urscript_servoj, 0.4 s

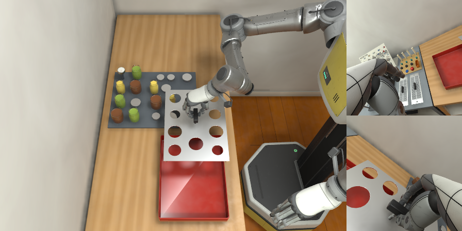R joints 63 30 -67 114 33 -98 88, 619 -3 193, -1 0 -100, 100 -4 -1, 13, tips 16 36 134, 25 65 135, 6 65 135, -11 47 60. L joints 66 131 -65 133 -91 52 -133, 384 450 362, 0 0 -100, -95 -30 0, 104, tips 9 10 133, 25 -112 135, 6 -113 135, -11 -113 131. Torso joints 792. Base. Camera 738 714 1268, -2 -55 -83, -100 4 0
servoj([1.0913, 0.5317, -1.1722, 1.9917, 0.5715, -1.7036, 1.5420]) # right
rq_move(223) # right
set_thumb([0.016, 0.036, 0.134]) # right
set_index([0.025, 0.065, 0.135]) # right
set_middle([0.006, 0.065, 0.135]) # right
set_ring([-0.011, 0.047, 0.060]) # right
servoj([1.1573, 2.2948, -1.1381, 2.3197, -1.5924, 0.8997, -2.3200]) # left
rq_move(0) # left
set_thumb([0.009, 0.010, 0.133]) # left
set_index([0.025, -0.112, 0.135]) # left
set_middle([0.006, -0.113, 0.135]) # left
set_ring([-0.011, -0.113, 0.131]) # left
set_torso([0.792])
set_base([0.000, 0.000, 0.0000])

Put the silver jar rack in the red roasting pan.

servoj([1.1717, 0.3132, -1.2268, 1.7681, 0.5542, -1.6843, 1.5822]) # right
rq_move(254) # right
set_thumb([0.016, 0.052, 0.128]) # right
set_index([0.024, 0.056, 0.132]) # right
set_middle([0.006, 0.057, 0.131]) # right
servoj([1.1589, 2.2965, -1.1358, 2.3205, -1.5882, 0.9015, -2.3217]) # left
set_torso([0.791])
set_base([0.000, 0.000, 0.0001])
